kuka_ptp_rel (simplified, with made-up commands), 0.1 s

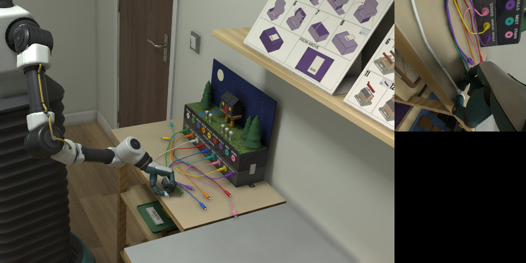R joints -23 37 90 -19 -44 33, 307 -556 0, -11 -58 -81, 98 -20 1, 1, tips 18 34 106, 19 57 107, 7 43 69, -10 40 62, -21 40 56. Torso joints 424. Base. Camera -640 -1692 1067, 60 64 -47, 75 -65 8

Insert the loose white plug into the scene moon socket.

GRIP(0.0)
SET_thumb({thumb_x -0.9, thumb_y 1.1, thumb_z 0.1})
SET_middle({middle_x 0.1, middle_y 0.0, middle_z -1.2})
